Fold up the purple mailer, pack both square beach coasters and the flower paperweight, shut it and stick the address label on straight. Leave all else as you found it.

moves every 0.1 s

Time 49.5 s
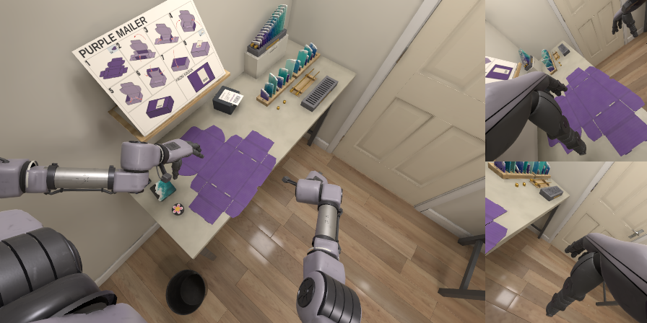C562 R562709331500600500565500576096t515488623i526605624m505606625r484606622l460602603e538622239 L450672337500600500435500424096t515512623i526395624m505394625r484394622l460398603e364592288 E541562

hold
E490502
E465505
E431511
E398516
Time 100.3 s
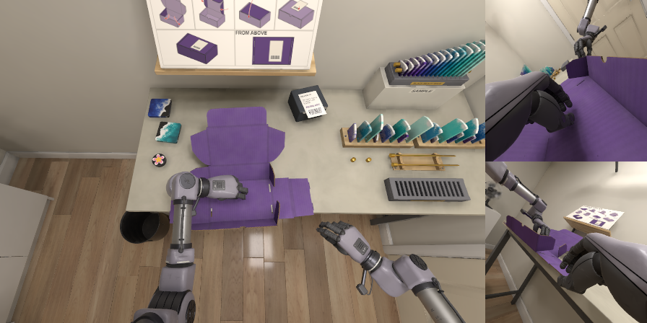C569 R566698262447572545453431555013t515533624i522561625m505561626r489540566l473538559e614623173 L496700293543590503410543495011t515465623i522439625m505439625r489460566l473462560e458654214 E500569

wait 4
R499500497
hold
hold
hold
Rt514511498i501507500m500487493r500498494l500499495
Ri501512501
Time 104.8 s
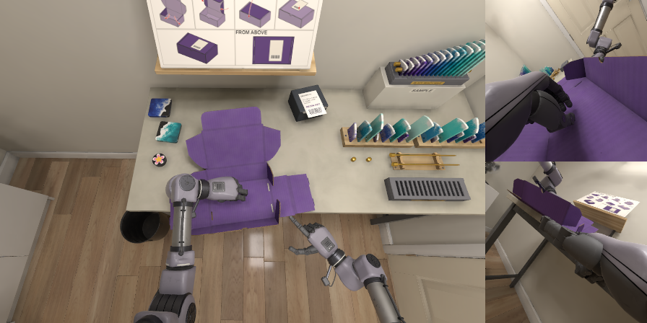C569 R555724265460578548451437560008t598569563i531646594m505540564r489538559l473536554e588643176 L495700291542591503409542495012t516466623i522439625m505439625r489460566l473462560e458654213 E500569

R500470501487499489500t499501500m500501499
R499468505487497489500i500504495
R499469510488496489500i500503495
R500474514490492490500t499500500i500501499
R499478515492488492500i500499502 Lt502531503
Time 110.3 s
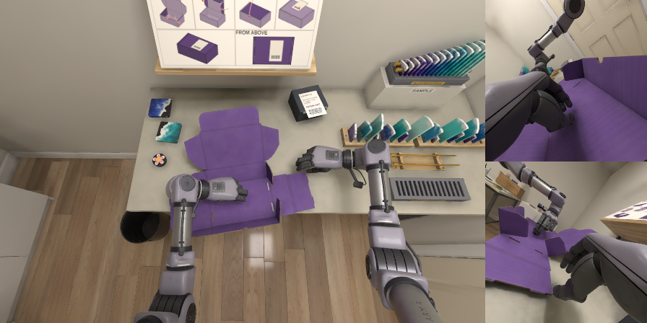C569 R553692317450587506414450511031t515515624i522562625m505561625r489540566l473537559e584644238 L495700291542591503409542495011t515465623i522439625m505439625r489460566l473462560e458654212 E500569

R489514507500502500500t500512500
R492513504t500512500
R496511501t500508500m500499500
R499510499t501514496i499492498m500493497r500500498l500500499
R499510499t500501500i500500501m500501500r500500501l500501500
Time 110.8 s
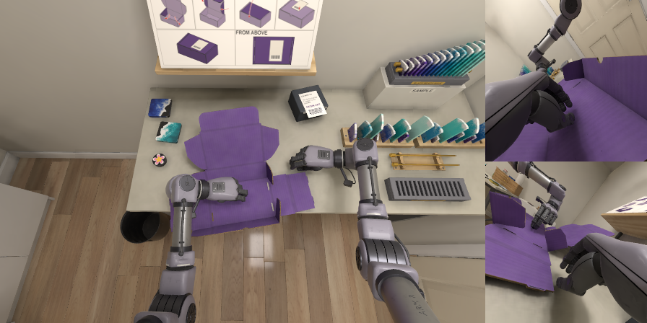C569 R549698320450587507414450513013t515531624i522560625m505559625r489540566l473537559e579643242 L495700291542591503409542495011t516465623i522439625m505439625r489460566l473462560e458654212 E500569

R499508498t500502501i500501501m500502501r500500501l500500501
R500506497t500505499i500499500m500499500r500500499l500500499
R501504497t500498501i500501500m500501501r500500499l500499500
R501504497t500502500i500500499m500500499r500500499
R501503495t499497501i500503500m500503501r500500501l500500501
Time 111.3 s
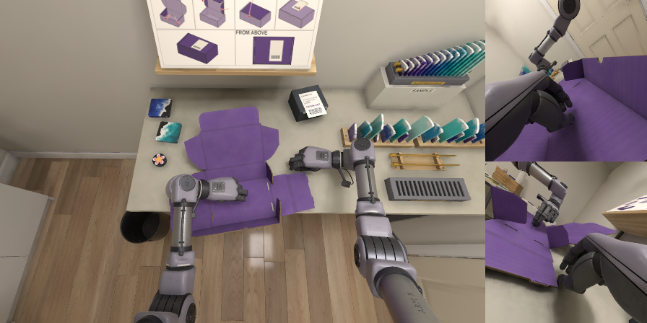C569 R549701320450587507414450513009t516535624i522559625m505559625r489540565l473537559e578643243 L495700291542591503409542495011t516465623i522439625m505439625r489460566l473462560e458654212 E500569

R502502492t499497501
R503502487t499496501
R505502484t500495501
R506502482
R506502480t501494502 Lt500532502
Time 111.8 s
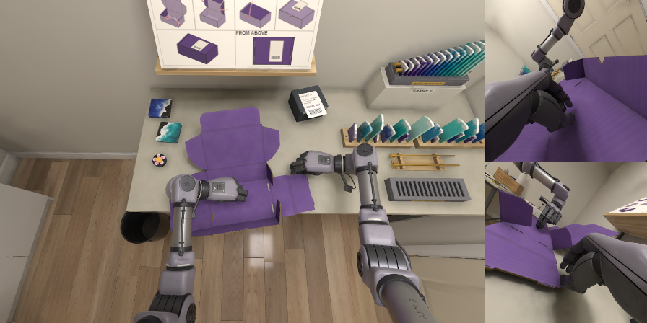C569 R550701316451587507414450512010t513535624i522561625m505561625r489540566l473537560e580645238 L495700291542591503410542495011t517465623i522439625m505439625r489460566l473462560e458654212 E500569

R506502479t502494502
R506502479 Lt497533502
R505503482t503493502 Lt496533503
R505501486t504493501 Lt494533504
R503493492 Lt492533504
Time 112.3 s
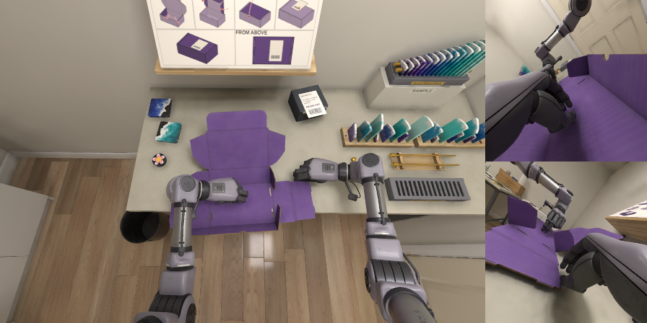C569 R553700309451587507414450512012t513534624i522561625m505561625r489540566l473537560e584646230 L496701290542591502410542495010t520464622i522439625m505439625r489460566l473462560e458654212 E500569

R502484497t505493501 Lt491534504
R502481500 Lt490535503
R502483499 Lt489535503
R501490499t500503500 Lt489536502
R500496500t498505499 Lt489536502
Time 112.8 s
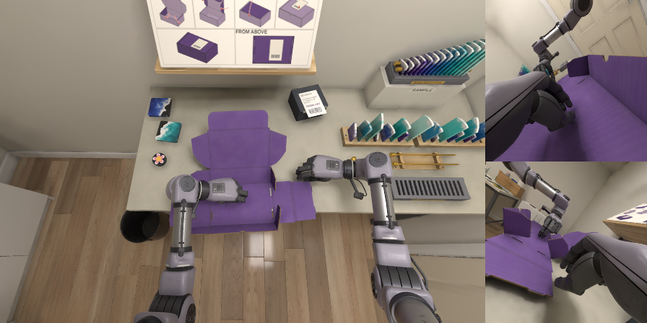C569 R553693308451587507414450513018t518528625i522561625m505561625r489540566l473537560e587646228 L495701290542591502410542495009t518463623i522439625m505439625r489460566l473462560e458654212 E500569

Lt489536502
Rt498503499 L500512498t488536502
hold
Lt488536502
R500500501
R500499502 Lt488536502
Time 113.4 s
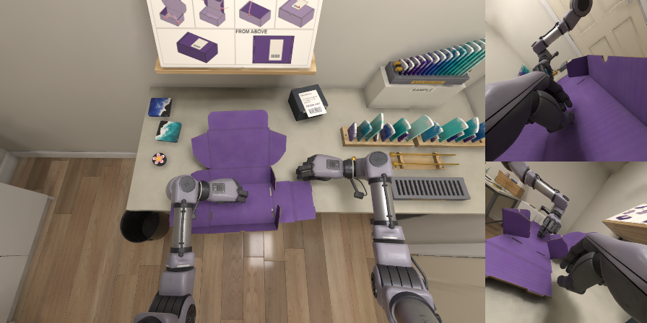C569 R553692309451587507414450513013t515533624i522561625m505561625r489540566l473537560e587646228 L495701289542591501410542495009t517463622i522439625m505439625r489460566l473462560e458654212 E500569

R500499502 Lt488535503
hold
Lt487535503
hold
Rt507505501i501508501m500494500r500498494l500499495 Lt487535502
Rt514511499i501509501m500487494 Lt487536502
Rt514510498i501515502m500487493
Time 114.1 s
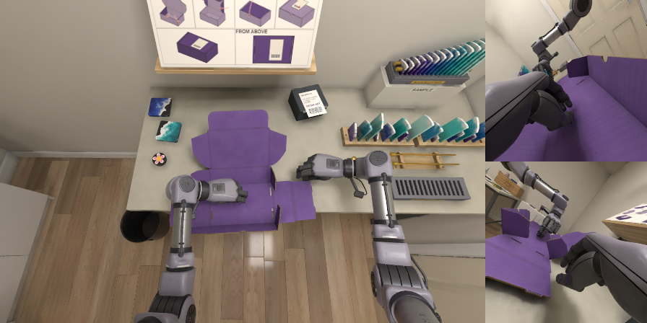C569 R553692309451587507414450513009t521537625i522567626m505555624r489539562l473537556e587646228 L495700289542591501410542495008t516462623i522439625m505439625r489460566l473462560e458654212 E500569

Rt513507497i501515501m500487492r500499497 Lt487537501
Rt512502498i501515501m500488492
Rt512500498i501515500m500489491
Rt512500498i501515499m500489491 Lt487536502
Rt512500497i501515498m500490490 Lt487536502
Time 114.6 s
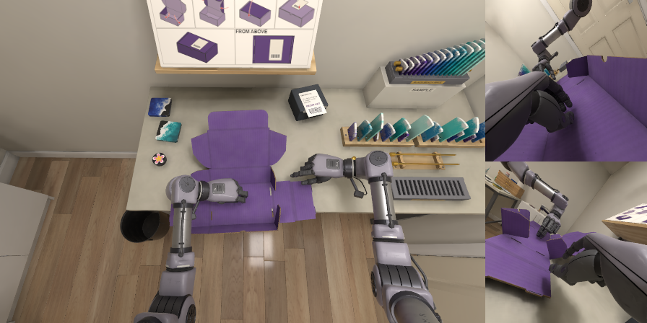C569 R553692309451587507414450513005t542543621i524590627m505536610r489538559l473536555e587646228 L495701289542591501410542495009t516463622i522439625m505439625r489460566l473462560e458654212 E500569

Rt511500497i501515497m500491490
Rt511501496i501515496m500493491 Lt487537502
Rt511501496i501514495m500496493
Rt511501495i501511495m500498494
Rt511502495i501510495m500500495
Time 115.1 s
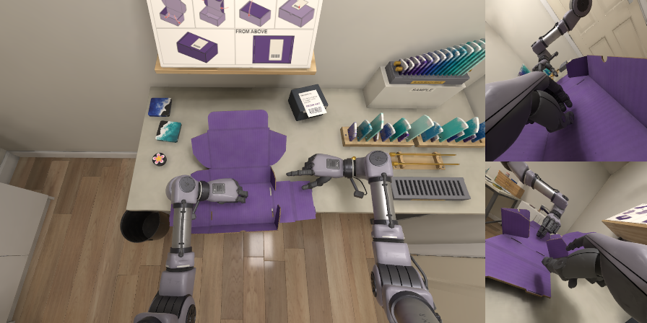C569 R553692309451587507414450513010t559544615i527613621m505526597r489538559l473536555e587646228 L495701289542591501410542495009t516463622i522439625m505439625r489460566l473462560e458654212 E500569

R501501500500501500500t510502494i501511494m500500495
R502502494501503500500t510502494i501511493m500500495
R504505484501505501500t510502493i501510493m500500495
R508509469502509503500t509503493i501510493m500500496
R511513458502514504500t508505493i501511492m500501496
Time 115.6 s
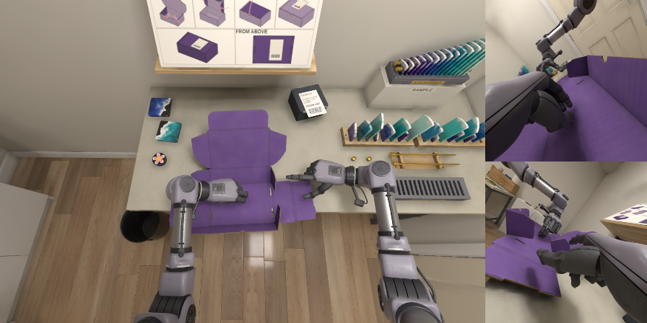C569 R555694303450586512416448518015t575547605i529629611m505526589r489538559l473536555e591646218 L495701289542591501410543495009t516463622i522439625m505439625r489460566l473462560e458654212 E500569

R513516448503516505500t507505492i501509492m500501496
R512516447503516505500t507505492m500501496
R512517447503516505500t507504491i501505495m500501496 Lt487537502
R511519449503516505500t506504491i501505495m500501496
R509525450503516505500t506504491m500501496
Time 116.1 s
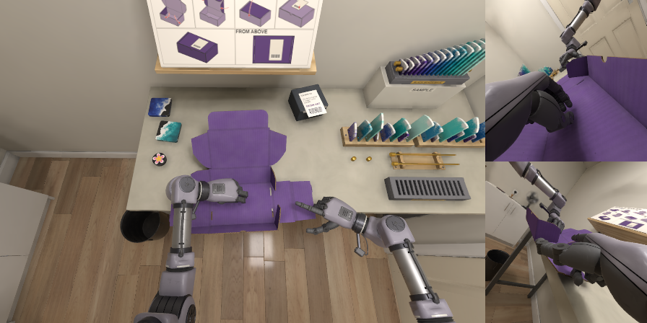C569 R561702277449580531429441538014t587554592i530639603m505527583r489538559l473536555e604637186 L495701289543590501410543495009t516463622i522439625m505439625r489460566l473462560e458654212 E500569

R505529453503516505500t506504491i501504495m500501496
R499536460503516505500t505505491i501504495m500502496
R496542468503516505500t504505491i501504495m500502497
R493543481503515505500t504505490m500502496 Lt488537502
R491540491502513504500t504504490i501504495m500502496
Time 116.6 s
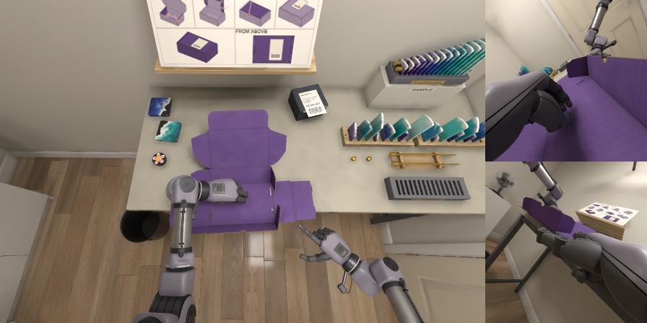C569 R561721258454574549448433553010t594562578i530643598m505530577r489538559l473536555e595639175 L495701289542591501410542495009t515463622i522439625m505439625r489460566l473462560e458654212 E500569

R488528505502509503500t503505490m500502496
R488515516501505501500t502505490m500502496
R490505521t501505491m500502496
R491500519t500504495m500502497
R494496515499500499500t499502498m500503497
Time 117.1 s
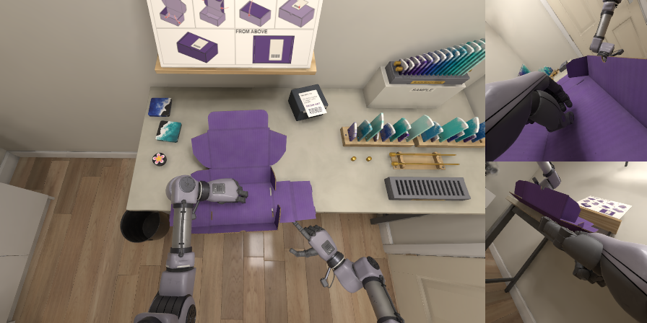C569 R555729265457572554455431556005t598569564i531646594m505533570r489538559l473536555e586646182 L495700289542591501410542495009t516463622i522439625m505439625r489460566l473462560e458654212 E500569

R497492509497500498500t498502500m500503497 Lt488537502
R501485503494500496500t499501500m500503497
R502478498492500494500t499501500m500503497
R502473496489500491500m500503497
R501470497488498490500i500502497m500503498
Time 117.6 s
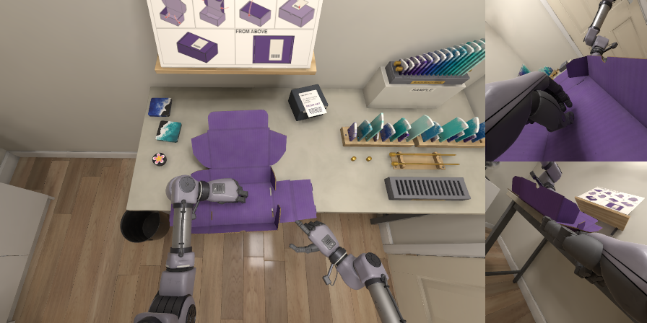C569 R555721266464582545449442564006t596571564i530645596m505538565r489538559l473536555e589641172 L495700289542591501410543495009t516463623i522439625m505439625r489460566l473462560e458654212 E500569

R500469501489496490500i500504495
R500470505490494490500m500501499
R499474509492490492500i501504495
R498479512494486494500i500504495
R496483514496483496500i500504494
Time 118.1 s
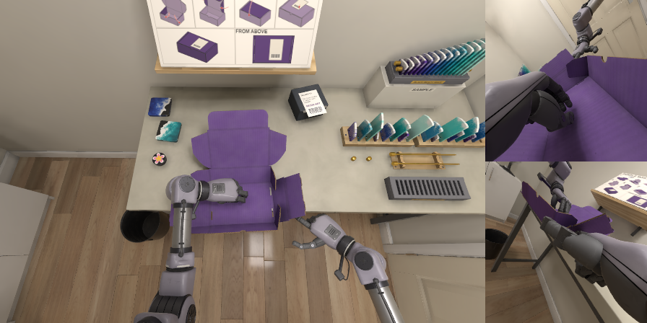C569 R555708268472593526432462563007t596571564i531646594m505540564r489538559l473536555e590639168 L495700289542591501410542495009t516463623i522439625m505439625r489460566l473462560e458654212 E500569

R494487514498482497500
R491490514499481499500
R489491513500482500500i500500499
R490494510500487501500i500497503
R493496507500492501500i499494506
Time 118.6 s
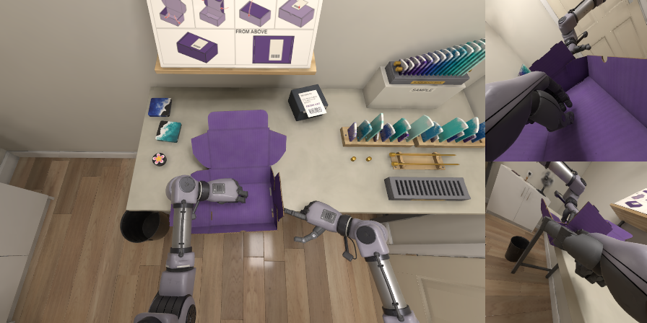C569 R551703274468594515415465540006t596571564i530645594m505540564r489538559l473536555e590644182 L495700289542591501410542495009t516463623i522439625m505439625r489460566l473462560e458654212 E500569

R497499503500496501500i499494507
R499500501i499496505
Ri499496505
Ri499496505
R501502500
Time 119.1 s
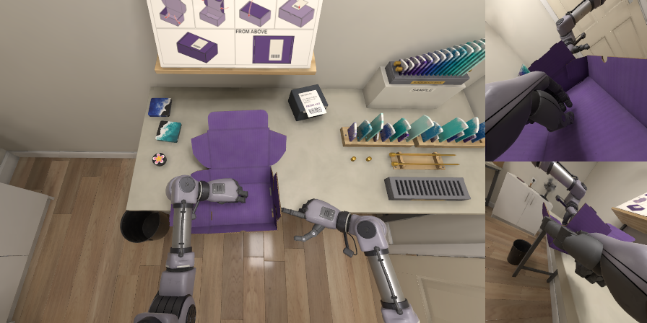C569 R550702275466593514415463537005t596571564i530642598m505540564r489538559l473536555e590645184 L495700289542591501410542495009t516463623i522439625m505439625r489460566l473462560e458654212 E500569

R507504501500499499500
R516506503500497499500i500498503
R531509506500494499500i500499502
R544509510500490499500i500499502
R546501515500487501500i500502497
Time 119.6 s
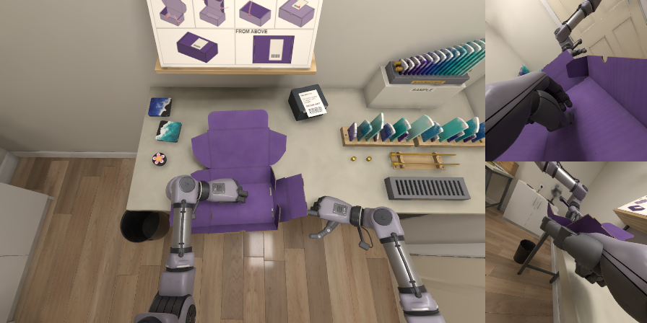C569 R563705277464593511411463527005t596571564i530641600m505540564r489538559l473536555e599642191 L495700289542591502410542495009t516463623i522439625m505439625r489460566l473462560e458654212 E500569

R541489520501485504500
R532477522501484507500i500502498
R523470520501485509500i500499501
R514474516501489508500
R509482510500493505500
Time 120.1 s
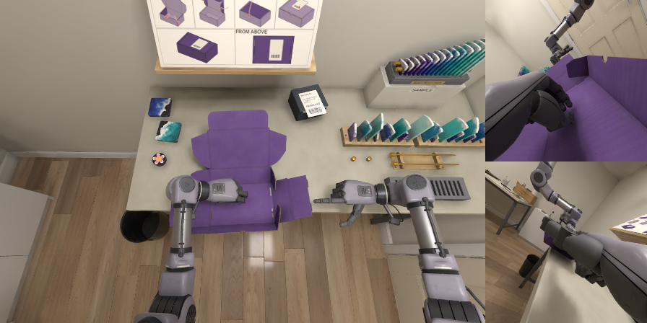C569 R576693286451587503413451505005t596571564i530643598m505540564r489538559l473536555e607637212 L495700289542591501410542495009t516463623i522439625m505439625r489460566l473462560e458654212 E500569

R504492504500497502500
hold
hold
R497497501t501490509i498486513m500496515r500502507l500501505
R493492501500499500500t494472530i495451528m500508549
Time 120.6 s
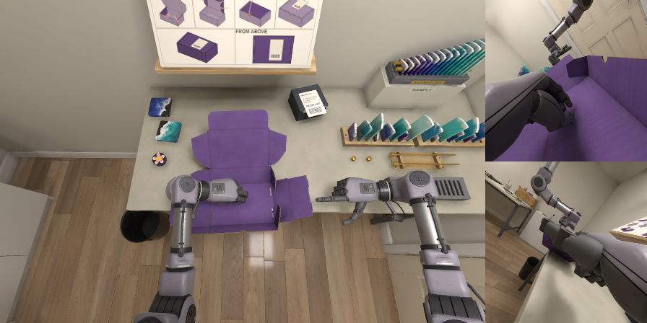C569 R576691287450587502413450503005t596566569i529636605m505537572r489538562l473537557e607637214 L495700289542591501410542495009t516463623i522439625m505439625r489460566l473462560e458654212 E500569

R489488500t475458546i495450525m500524559r500502506
R486485500500498499500t448457548i496460514m500526544
R482482501t425467533i498480503m500517517
R478479502500498499500i499487500
R474479502i499489500
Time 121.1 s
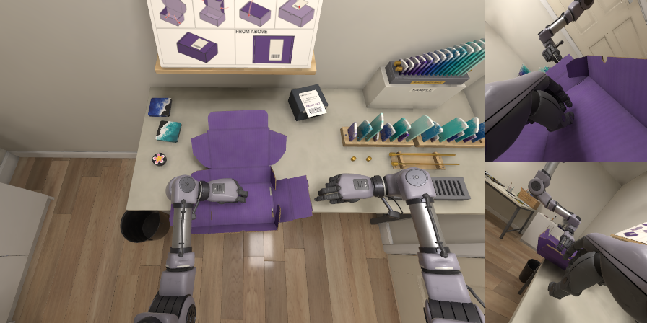C569 R567682288452588501412452500042t520514625i524582625m505561625r489540566l473537560e607637212 L495700289542591501410542495009t516463623i522439625m505439625r489460566l473462560e458654212 E500569

R471481502i499490500
R470483502t497502499i499490500
R470484502500499500500t499506500i499489500
R469487502t500509500i499489500
R469490502t500511500
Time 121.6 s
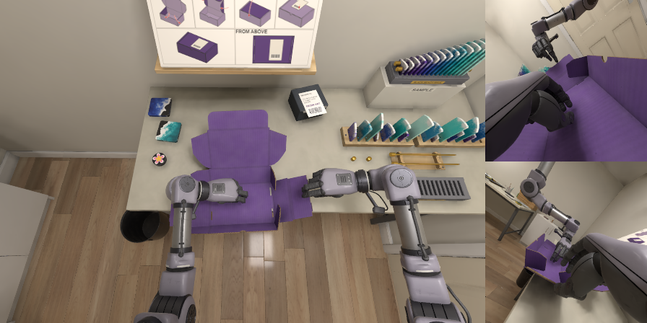C569 R551674289452588500412452500028t515520625i522566626m505561625r489540566l473537560e600642212 L495700289542591501410542495009t516463623i522439625m505439625r489460566l473462560e458654212 E500569

R468495501t500511500i499495500
R469501501500499500500t500511500i500496500
R468507501t501508498i500494498m500496498r500500499l500500499
R468510501500499500500t500501500i500498500m500501500r500500501l500500499
R469513500t500501500m500501500l500501500
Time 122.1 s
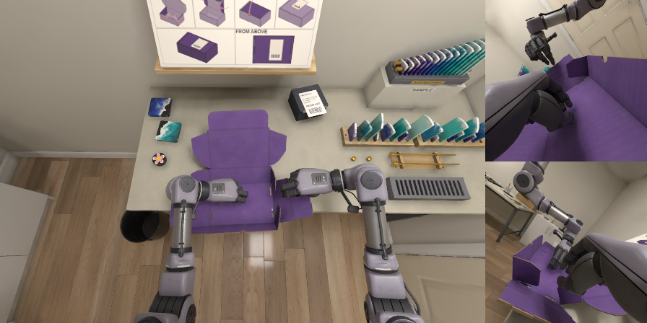C569 R534676289452588499412452499013t515531624i522560625m505559625r489540566l473537559e582650213 L495700289542591501410542495009t516463623i522439625m505439625r489460566l473462560e458654212 E500569

R469515500500499499500t500507498i500498499m500498499r500501500l500500499 Lt487537501
R470517499t502519494i499491497m500492497r500500497l500500498
R471519498500499499500t500500501i500501500m500501500r500500499l500500501
R474521498t499494502r500500501l500500501 Lt487537502
R477521498500499500500
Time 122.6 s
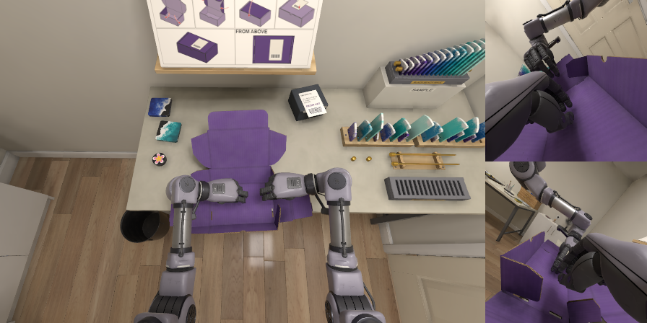C569 R519686288453588498412453497010t515535624i522560625m505560624r489540566l473538559e561655213 L496701289542591501410542495009t516463622i522439625m505439625r489460566l473462560e458654212 E500569

R480520498m500502501r500500501
R483517498500499499500 Lt488537502
R488514499
R493512500
R497516500
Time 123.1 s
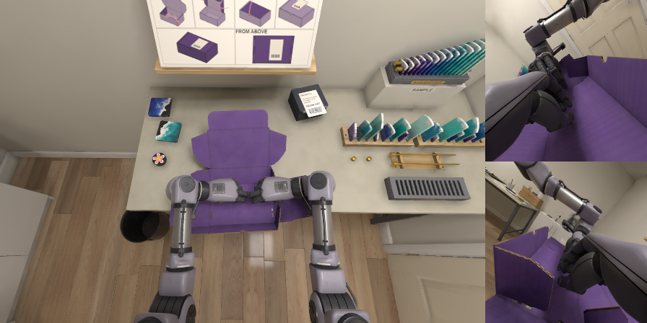C569 R512694287453588498412453496013t515533624i522561625m505561625r489540566l473538559e552655214 L496700289542591501410542495009t516463622i522439625m505439625r489460566l473462560e458654212 E500569

R497521500
R498520500
R500516500
R501512500 L500510500
R499511499t499495502 L500507500
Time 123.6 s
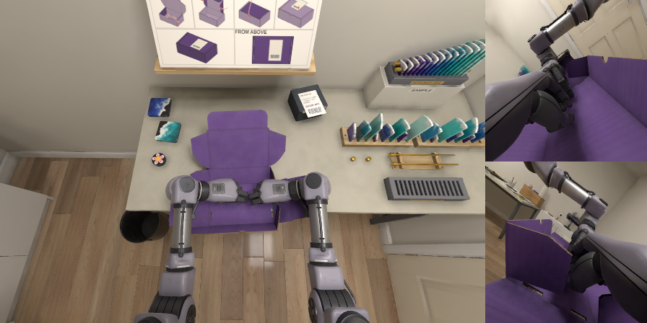C569 R513701288453588498412453496004t516541621i522561625m505561625r489540566l473538559e551655215 L496700289542591501410542495011t516465623i522439625m505439625r489460566l473462560e458654212 E500569

R497509498t499491503 L499501500
Rt498487505 L497494500
Rt498483505 L493488498t490530500
Rt497481506 L488482495501499499500t495521499
Rt496478505 L480476491501498497500t502502500
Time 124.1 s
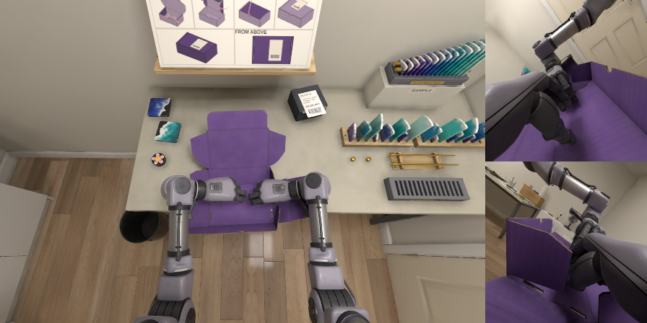C569 R512701288453588498412453496003t517543621i522561625m505561625r489540566l473538559e551655215 L493693288543590503410543494043t504497624i522439625m505439625r489460566l473462560e458654210 E500569

Rt496477505 L472471489501497496500t509477501
Rt496475505 L467470487500496495500t510472500
Rt496474505 L467472487500496495500t507477499
Rt495472505 L473478489500497496500
Rt495471505 L482485492500498497500t501495499
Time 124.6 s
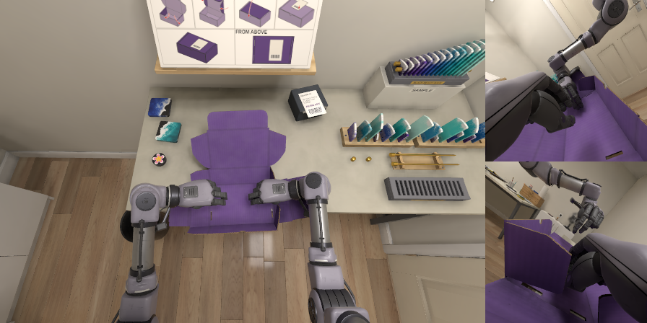C569 R512701288453588498412453496005t517541622i522561625m505561625r489540566l473538559e551655215 L479680283548587506413549489015t514469625i522439625m505439625r489460566l473462560e438655201 E500569

Rt495469504 L491493496
Rt494468504 L497498498
Rt494467504
Rt494466504
Rt494465503
Rt493464503
Rt493464503 L499501499
Rt493463503
hold
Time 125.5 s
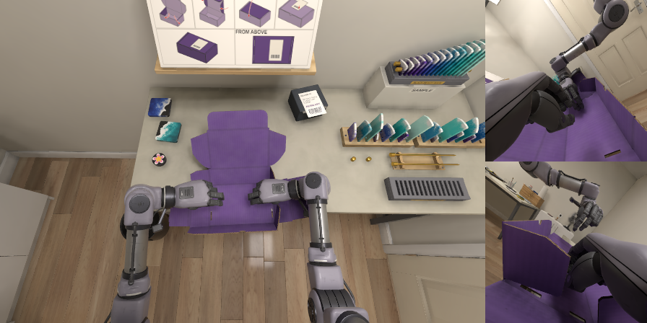C569 R512701288453588498412453496008t517538623i522561625m505561625r489540566l473538559e551655215 L478679283549587506414550489013t515467624i522439625m505439625r489460566l473462560e434655200 E500569

Rt492462502
hold
Rt492461502
L498500497499499499500
L497500494498498497500
L493501488496495495500
Rt492462502 L490501482494491491500
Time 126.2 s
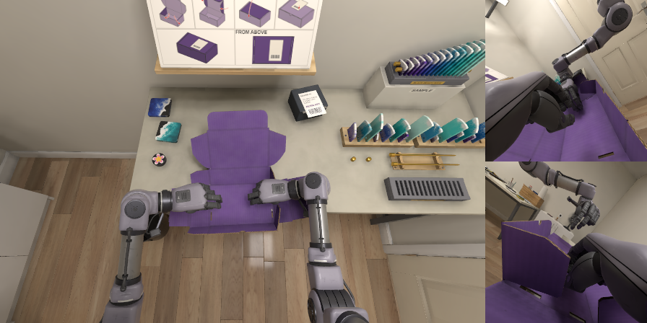C569 R512700288453588498412453496008t516537623i522561625m505561625r489540566l473538559e551655215 L476679279553584506417553482013t515467624i522439625m505439625r489460566l473462560e430654196 E500569

Rt491462502 L486501475492489489500
L484501472491488488500
L483501471491488487500
L482502469491487487500
L482505468492487487500
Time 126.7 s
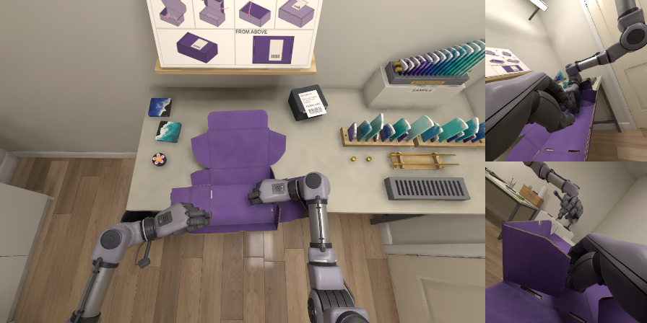C569 R512700288453588498412453496008t516538623i522561625m505561625r489540566l473538559e551655215 L468679265569572507437565457013t515467624i522439625m505439625r489460566l473462560e407643178 E500569

L482510468491487487500
L482514469491488487500
L481517469491488487500
L481519472491487487500
L482521477491487487500
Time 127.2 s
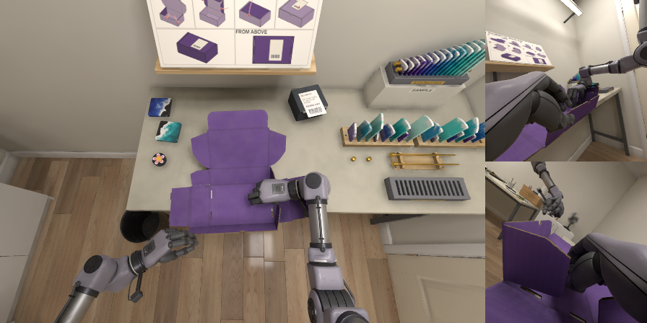C569 R512700288453588498412453496008t516537623i522561625m505561625r489540566l473538559e551655215 L459687250582556514465567435013t515467624i522439625m505439625r489460566l473462560e395630168 E500569

Rt492462502 L485521482491488488500
L489520487492489489500
L494517497493492490500
L502510513496496494500
L504505528498500497500
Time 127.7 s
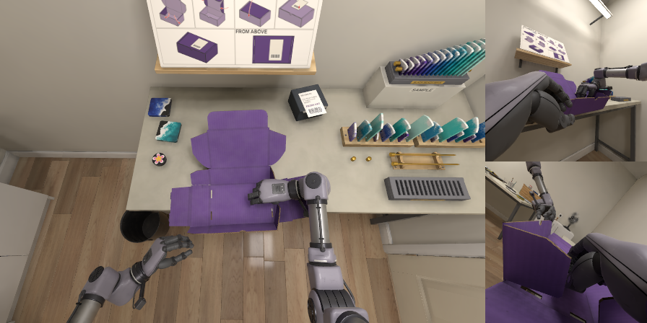C569 R512700288453588498412453496008t516538623i522561625m505561625r489540566l473538559e551655215 L456694250587544521486563424013t515467624i522439625m505439625r489460566l473462560e401633166 E500569

L501502535499503499500
L499500538500505500500
L500501538499507501500
L505498537501507502500
Rt493462502 L507499532504507506500
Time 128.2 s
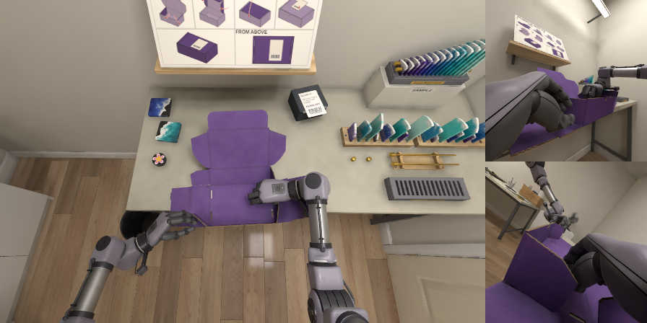C569 R512700288453588498412453496008t516537623i522561625m505561625r489540566l473538559e551655215 L457694269589545512478564426013t515467624i522439625m505440625r489460566l473462560e404642181 E500569

R501512498 L511501526507506509500m500499501
L514503521510504512500
L517504516512504514500m500499501
L520505512513503515500
L523504509512502514500
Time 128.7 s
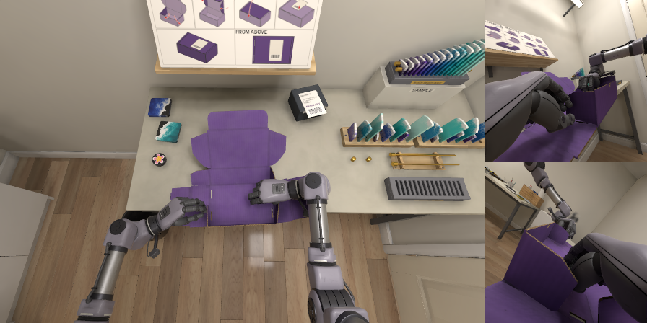C569 R512701288453588498412453496008t516537622i522561625m505561625r489540566l473538559e551655215 L465696278578561516458569442013t515467624i522440625m505439626r489460566l473462560e412647187 E500569

L528504504510502513500m500500499
Rt492462502 L531504498507502510500i500498500
L532505491505501506500i500498501
Rt491462502 L529505487502500503500
L522504485
